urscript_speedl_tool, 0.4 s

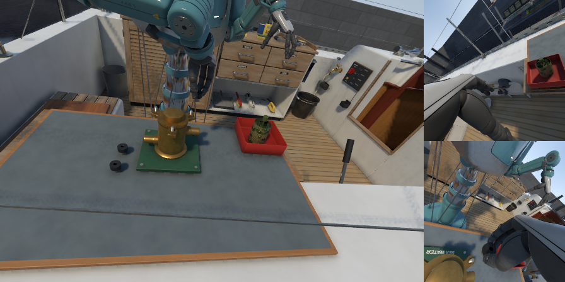R 9 250 511, 1 100 -1, 46 0 89, 19, tips 15 30 124, 24 65 125, 7 63 125. L 297 179 854, 0 100 0, -74 0 67, 96, tips 15 12 123, 21 -106 124, 4 -106 125. Base. Camera 464, 12 63 77, 98 -19 0

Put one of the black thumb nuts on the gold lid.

speedl(in_tool([0.017, -0.029, 0.022, 0.00, 0.00, -1.02]), a=5) # right
rq_move(244) # right
set_thumb([0.000, 0.000, 0.000]) # right
set_index([0.000, 0.000, 0.000]) # right
set_middle([0.000, 0.000, 0.000]) # right
speedl(in_tool([0.000, 0.000, 0.000, 0.00, 0.00, 0.00]), a=5) # left
rq_move(0) # left
set_thumb([0.000, 0.000, 0.000]) # left
set_index([0.000, 0.000, 0.000]) # left
set_middle([0.000, 0.000, 0.000]) # left
set_base([0.000, 0.000, 0.000])
